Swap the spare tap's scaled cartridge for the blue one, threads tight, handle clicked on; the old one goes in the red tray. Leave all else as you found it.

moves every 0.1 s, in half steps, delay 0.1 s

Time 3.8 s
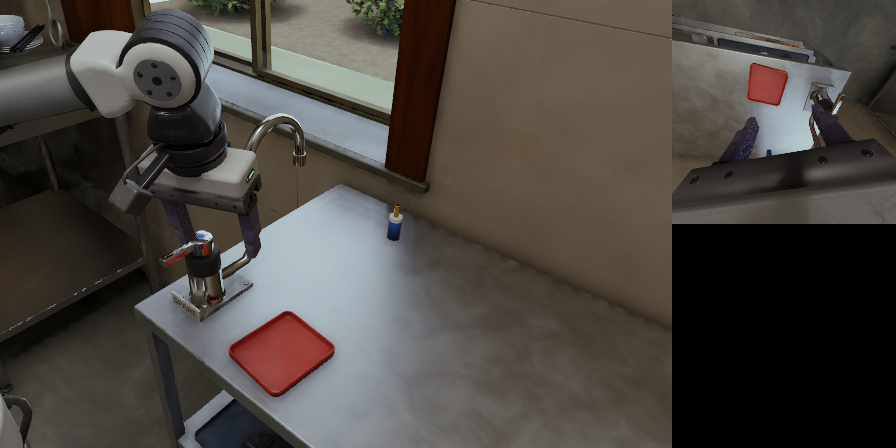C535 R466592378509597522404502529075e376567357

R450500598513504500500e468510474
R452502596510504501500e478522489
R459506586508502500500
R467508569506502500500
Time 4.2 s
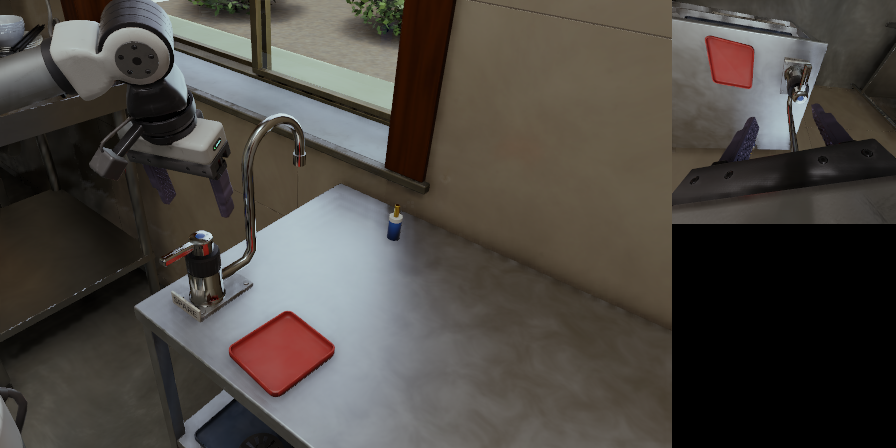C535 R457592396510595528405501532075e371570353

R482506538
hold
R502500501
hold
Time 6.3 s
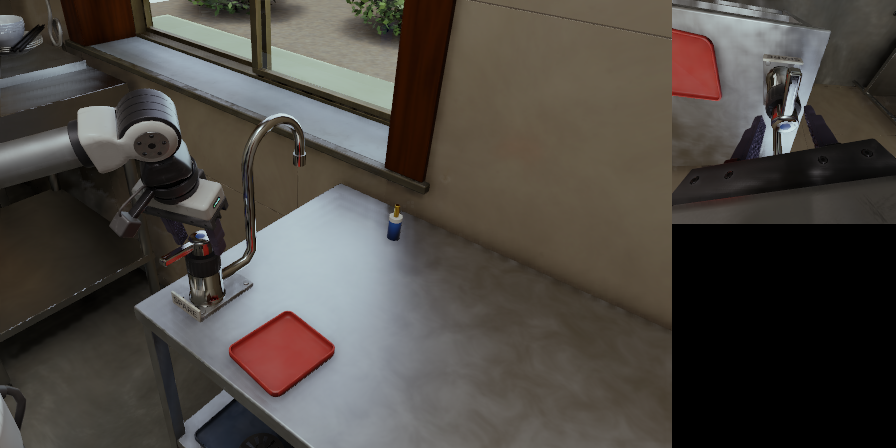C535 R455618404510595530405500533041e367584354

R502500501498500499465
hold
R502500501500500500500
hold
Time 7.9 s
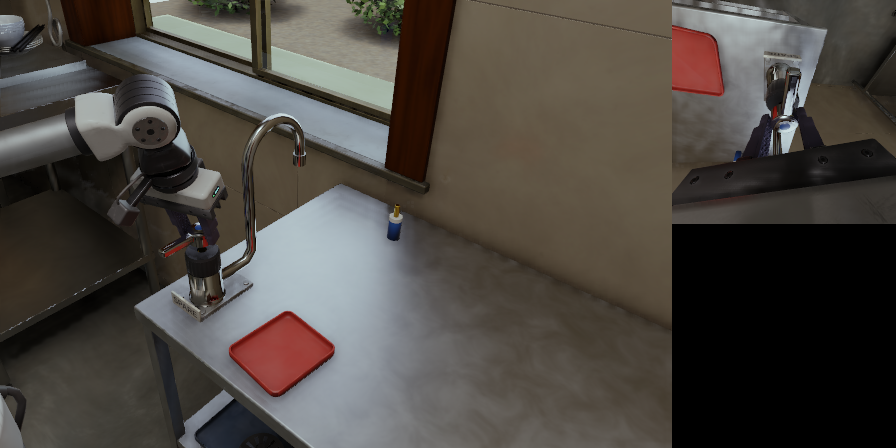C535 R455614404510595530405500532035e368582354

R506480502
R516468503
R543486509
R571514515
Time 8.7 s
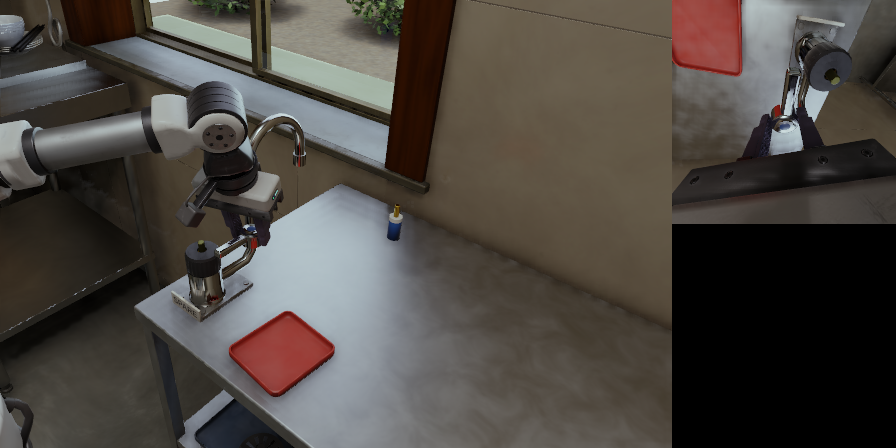C535 R479620408510595529405500532035e386580369

R585562517
R583564517
R576568517
R565568513
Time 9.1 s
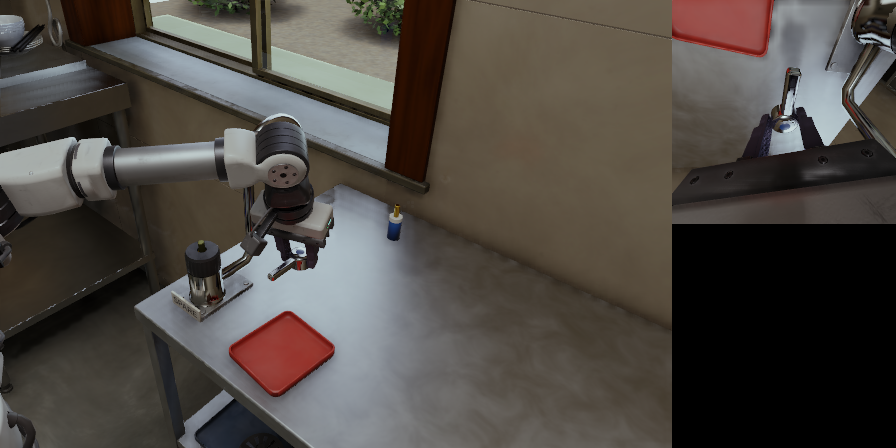C535 R496633412510595529405500532035e401584377

R539560508
R516548503502500501520
R502528501
R501510498501500498500
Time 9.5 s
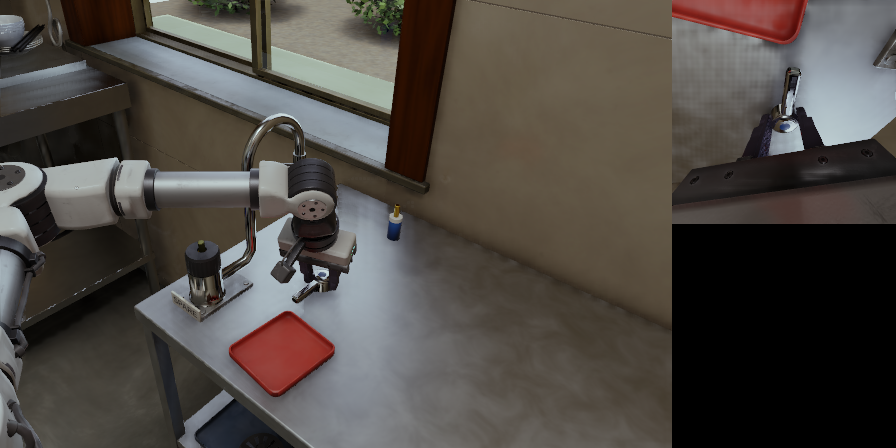C535 R502643413510595530405500532035e406589380

hold
hold
hold
hold
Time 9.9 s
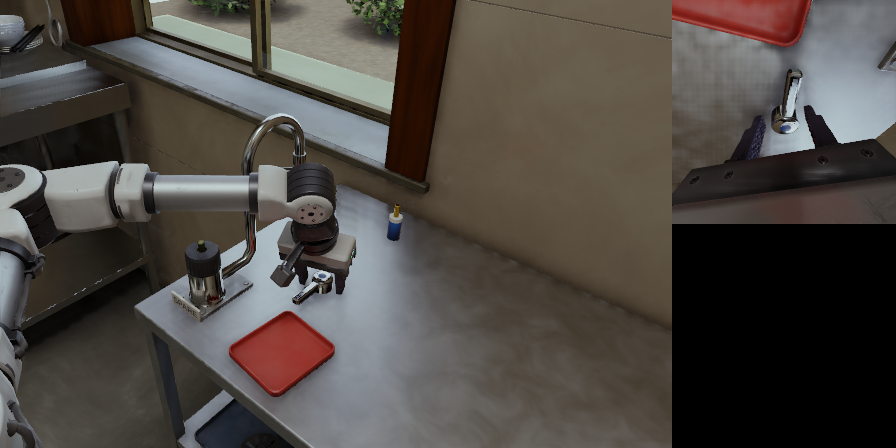C535 R502644413511595530405500532055e406589380

hold
R499472502
R496446501500500500516
R472436496e474478488
R445440490
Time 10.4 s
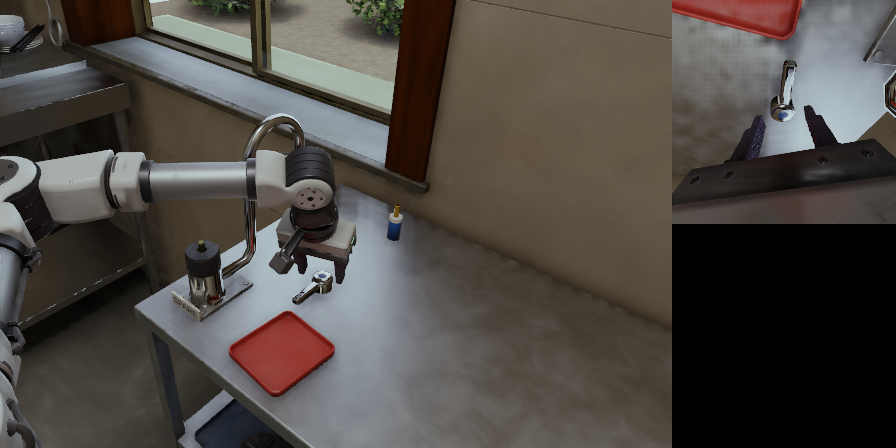C535 R499635412511595530405500532060e404585379

R422442487
R413444484498504501500
R406446480491522510500
R402450479482542518500
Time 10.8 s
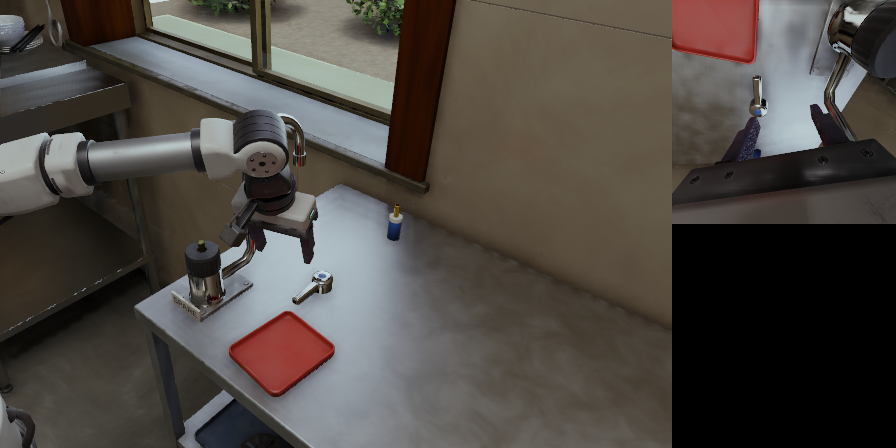C535 R478621409509596525410497543071e389581370

R403452477475558522500
R403456475471566520500
R411464477472564517500
R426476482476554511500e476478474
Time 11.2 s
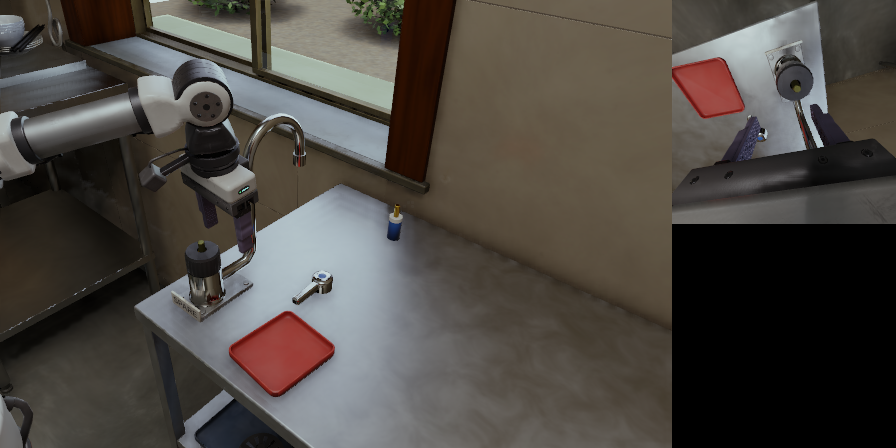C535 R461613405503600507434497575071e379579364

R457488489485532508500e489472482
Re498484493
hold
hold
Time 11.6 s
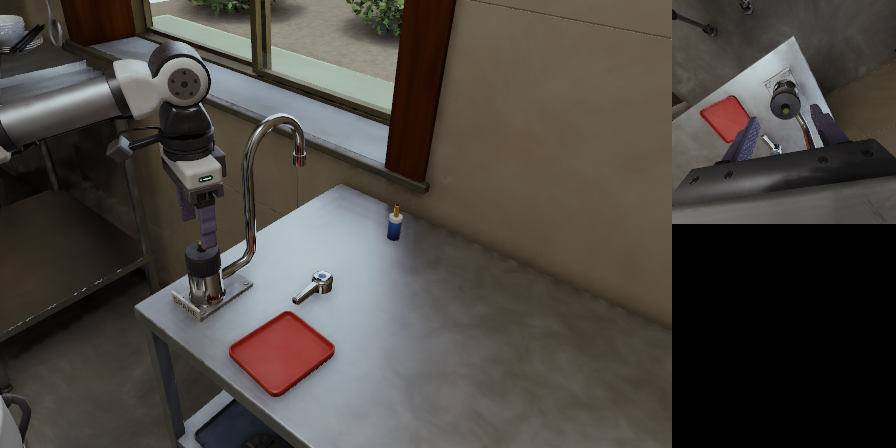C535 R455612403500600500445500584071e378575361

R499522502
R499546502
R501554502
R501548502
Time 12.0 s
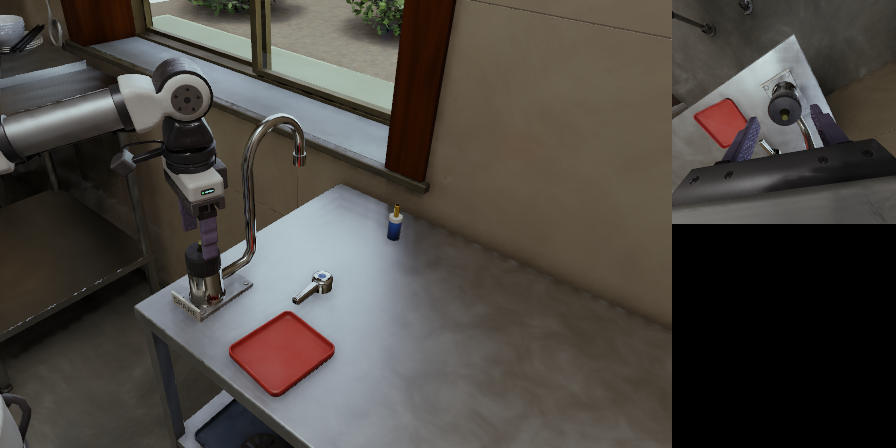C535 R455621404500600500445500584071e377579362

R499544502
R498538499
R500522500
hold
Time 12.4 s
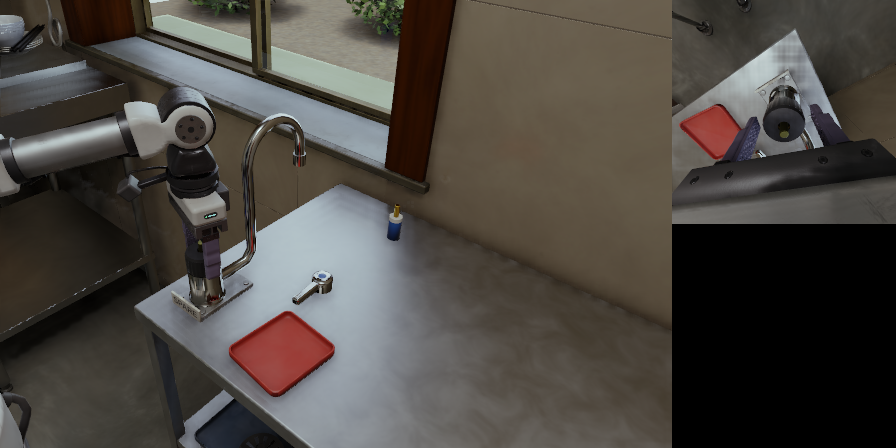C535 R455627404500600500445500584071e376583362

hold
R500500500500500500460
R500500500500500500460
R500500500500500500460
hold
R500500500500500500460
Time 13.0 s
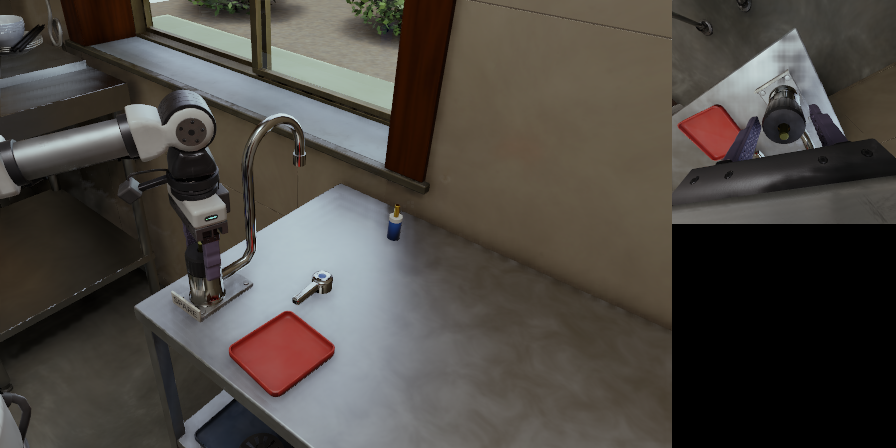C535 R455627404500600500445500584051e376583362

R500500500500500500490
R500500500500500500490
R500500500500500500490
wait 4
R500500500500456500500
R500500500500410500500
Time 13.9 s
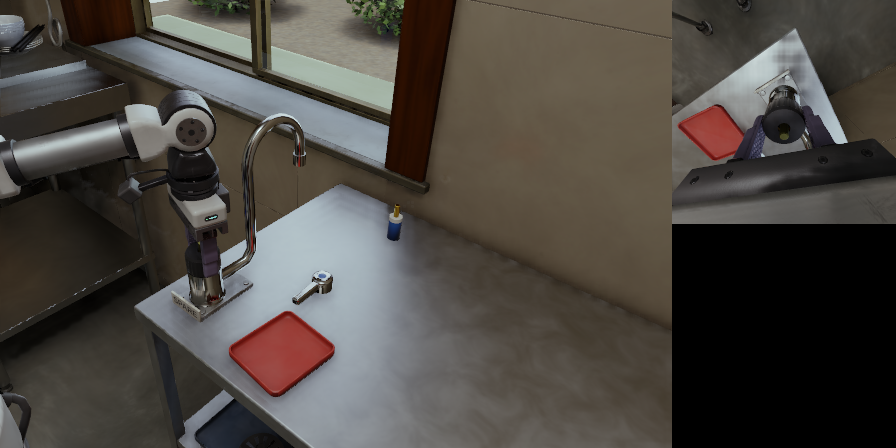C535 R455627404500600500436500577051e376582362

R498500499502392501500
R498500501502390501500
R498500501501390502500
R498500501501392502500e503464490
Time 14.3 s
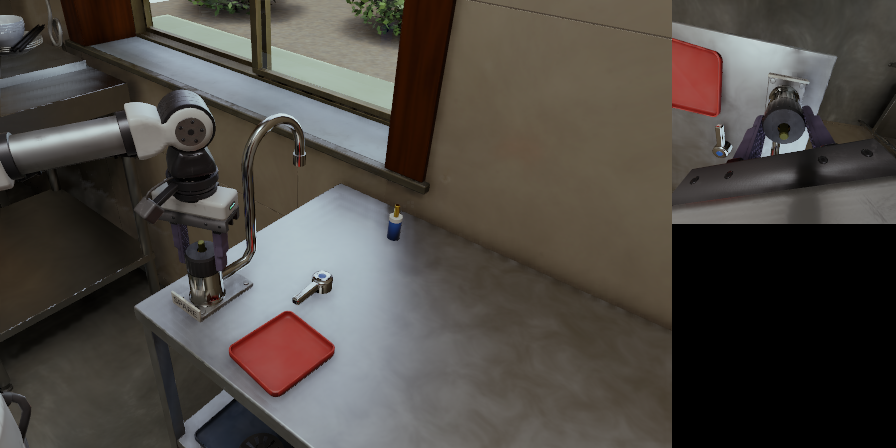C535 R455627404501600500400501507051e376577360

R498498501501392502500
R498498501501392502500
R498498501501392502500
R498498501499392502500
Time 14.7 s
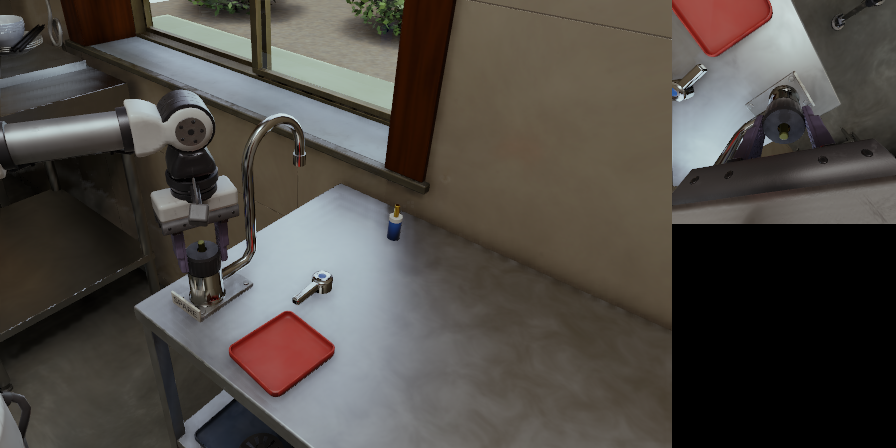C535 R455627404501600500426501433051e376570358

R498498501499392502500e504488499
R498498501499392504500e503498503
R498498501499392502500e501502502
R498498501499392502500e501502502
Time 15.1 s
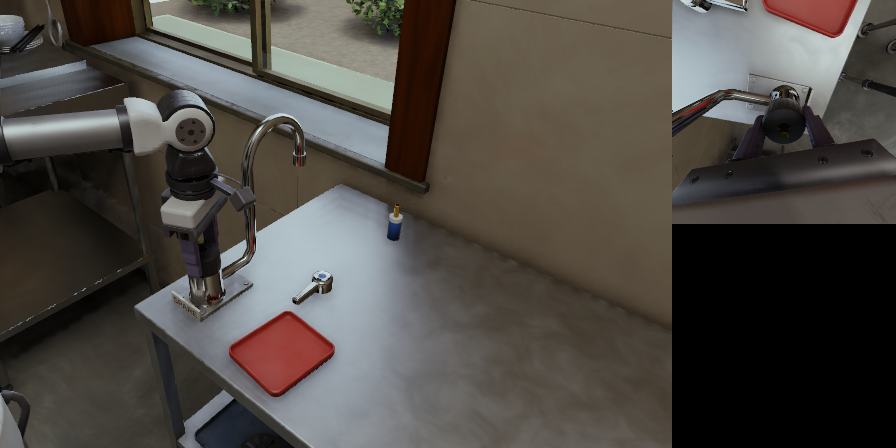C535 R456627404501600501506501400051e376569358

R498498501499392502500
R498498499499398502511e503502503
R498498499498436501500e500516506
R498498499498476501500
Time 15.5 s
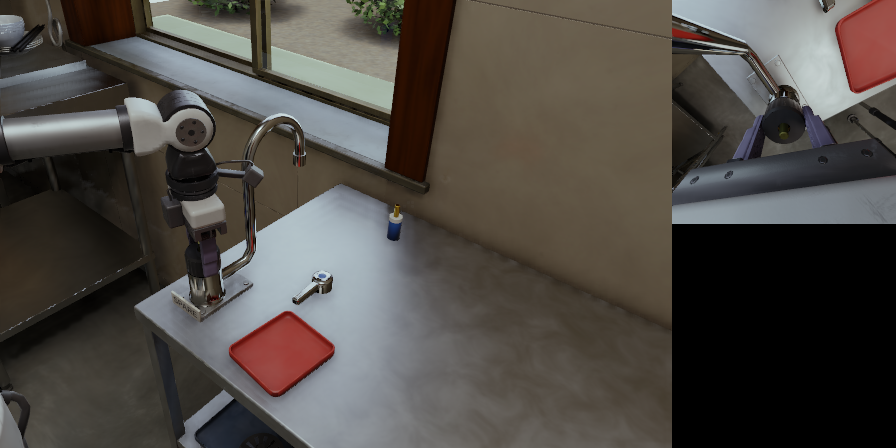C535 R455627404501600500560500420060e376570358

hold
hold
R500502500
hold
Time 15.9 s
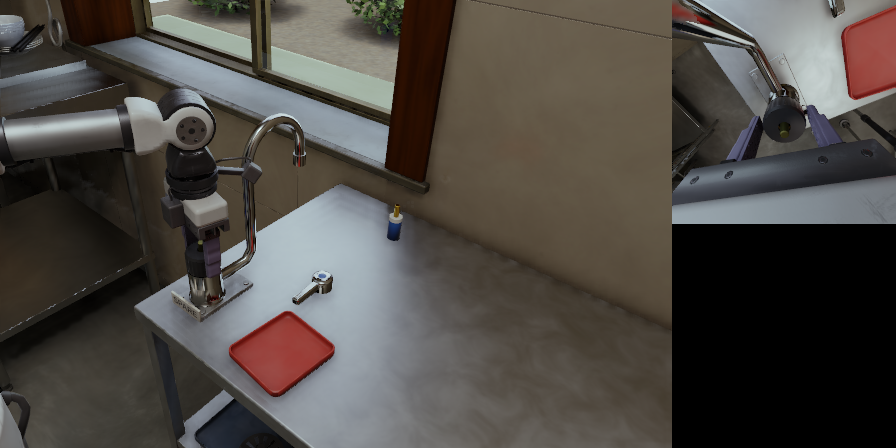C535 R455627404500600500561500421062e377570358

hold
hold
R500500500500546500500
R500500500500590500500
R500500500500606500500
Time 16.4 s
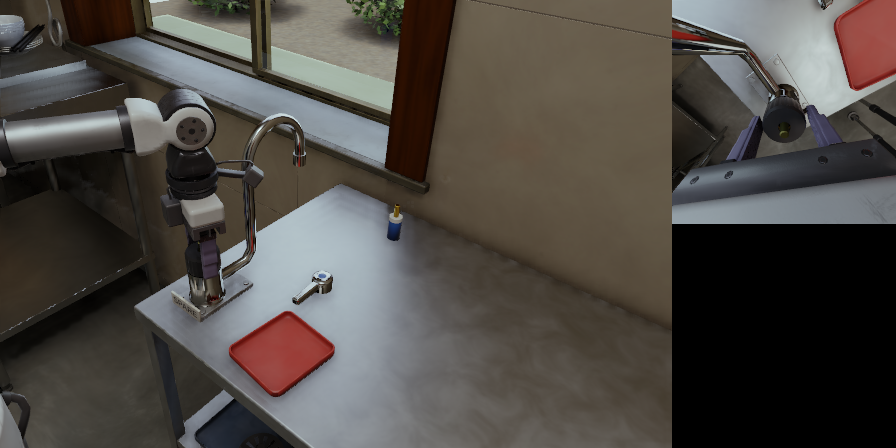C535 R455627404500600500523500403062e376573359

R500500500500608500500
R500500500498608499500
R500500500498608499500
R502500501500608500500
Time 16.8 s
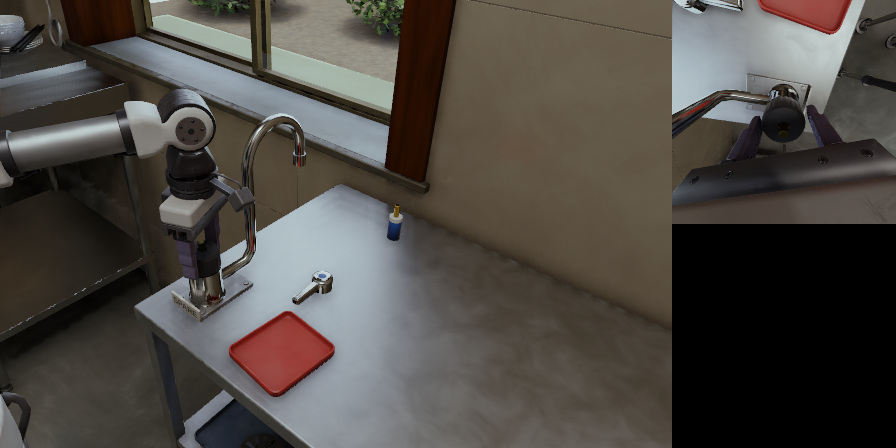C535 R455627404500600500446500416062e376579361

R500500500500608500500
R500500500498608499500
R500500500498608499500e500498500
R500502500500608500500e499492498
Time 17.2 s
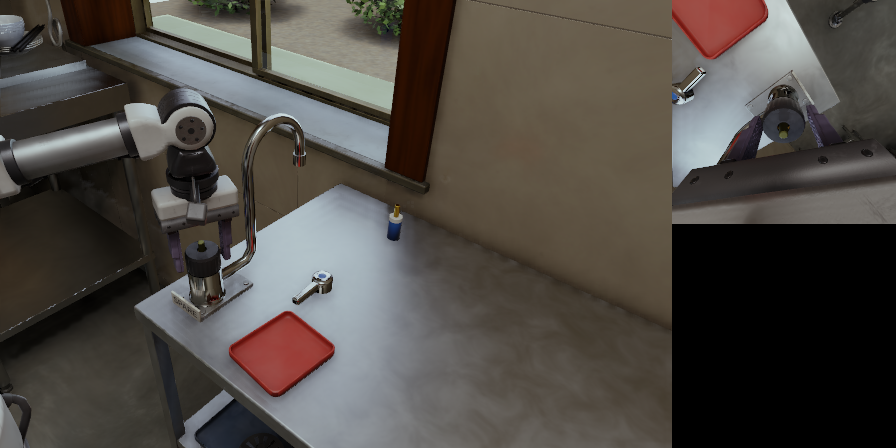C535 R455627404500600500402500481062e376582362

R500500500500608500500
R500500500501608498500
R500500500500606500500
R500500500500606500500
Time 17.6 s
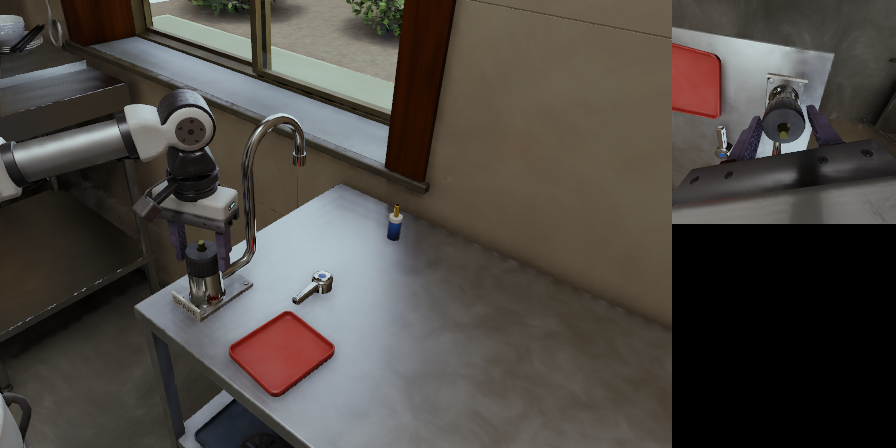C535 R455627404500600500412500548062e376585362

R500500500498600499500
R500500500498564499500
R500500500500524500500
R500500500
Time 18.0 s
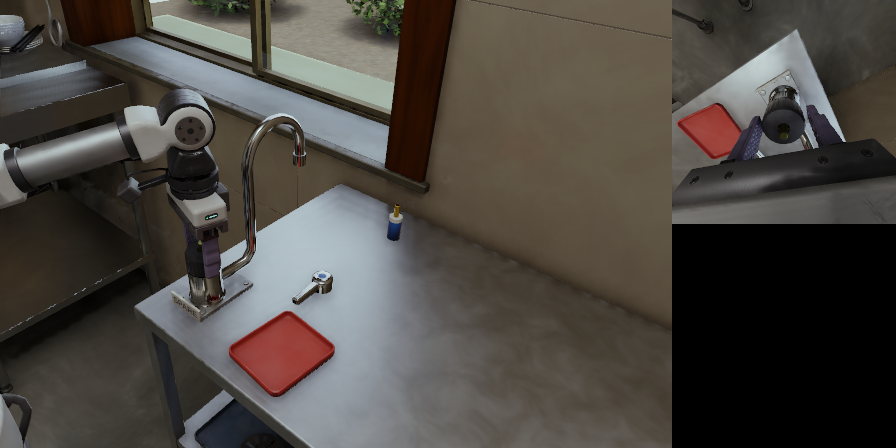C535 R455627404500600500445500583062e376588363

R500500500500500500460
R500500500500500500460
R500500500500500500460
hold
R500500500500500500460
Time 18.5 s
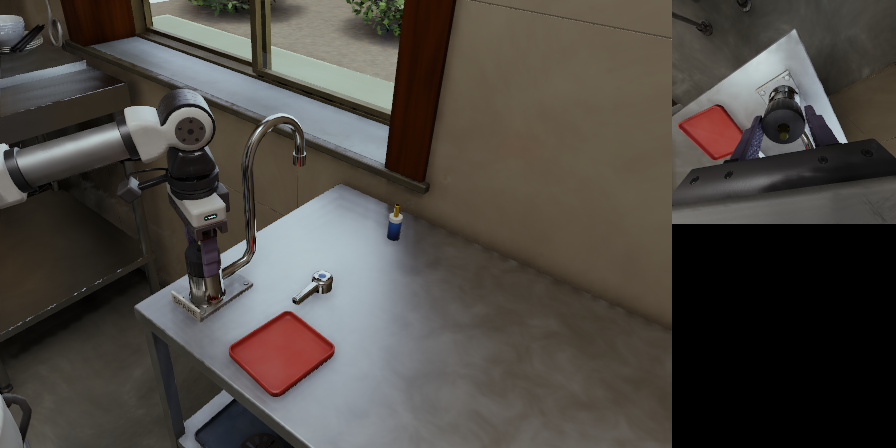C535 R455627404500600500445500584051e376588363

R500500500500500500490
R500500500500492500490
R500500500500454500490
R500500500500414500500
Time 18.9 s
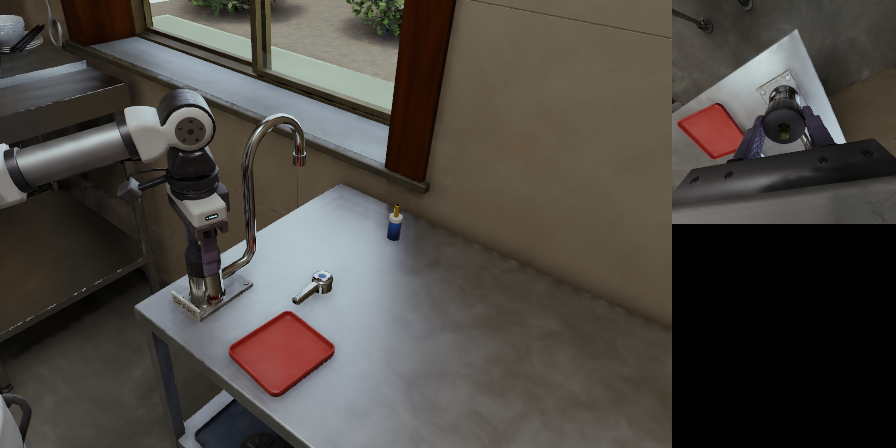C535 R455627404500600500434500575051e376587363

R502500501502396501500
R502500501501394502500
R501500502501392502500
R501500502501392502500
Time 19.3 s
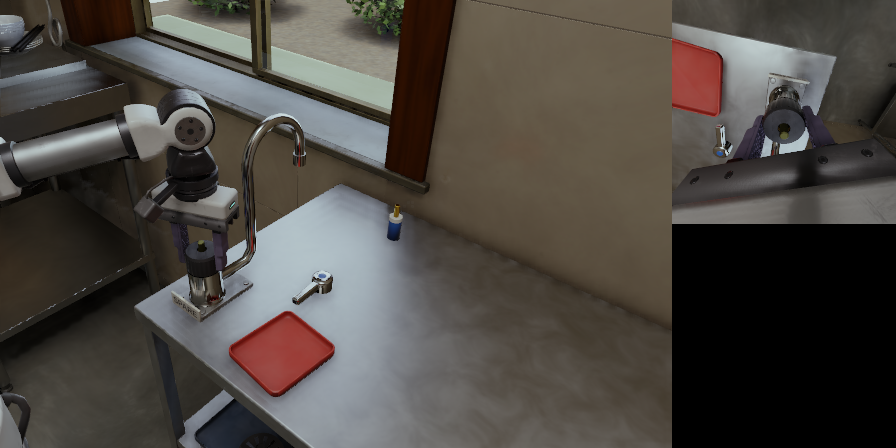C535 R455627404501600500400501507051e376583362

R501500502501392502500
R501500502501392502500e502464492
R501500502501392502500
R501500502499392502500
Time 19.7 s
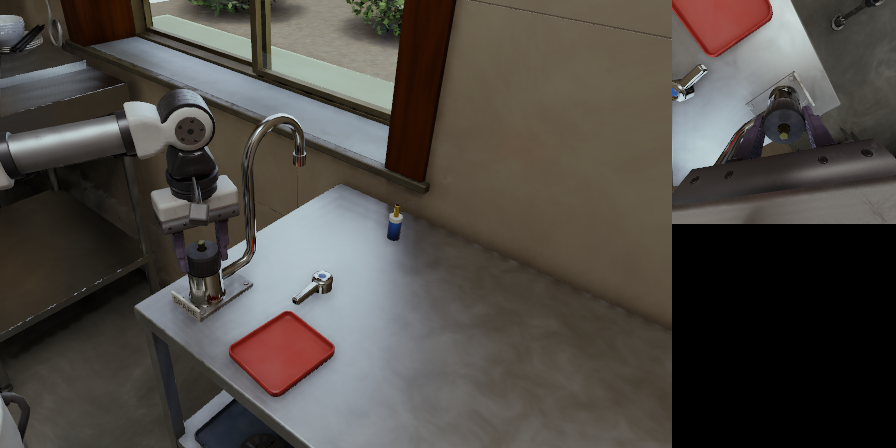C535 R455627404501600500426501433051e376577360

R502500501499392502500
R502500501499392502500
R502500501499392502500
R502500501499392502500
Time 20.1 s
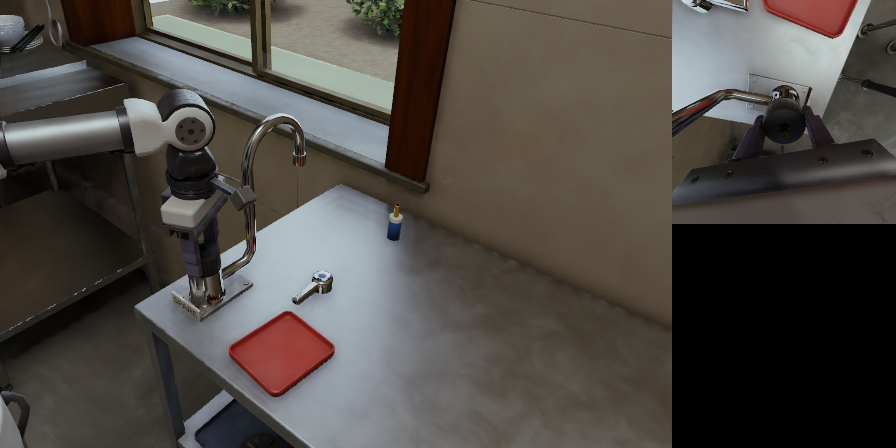C535 R456627404501600500496501400051e376570358

R502500501499392502500e506492502
R504500501499400502511
R504500501499438502500e505498504
R504500501499476502500
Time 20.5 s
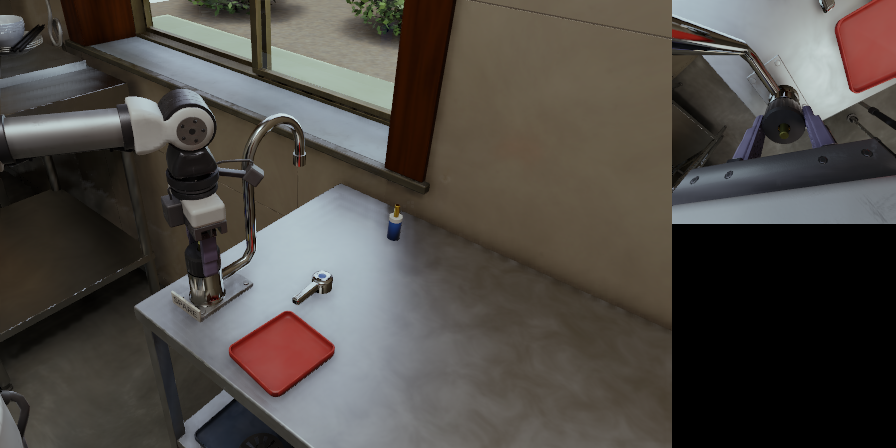C535 R456627404500600501560500420051e377568358

hold
hold
hold
hold
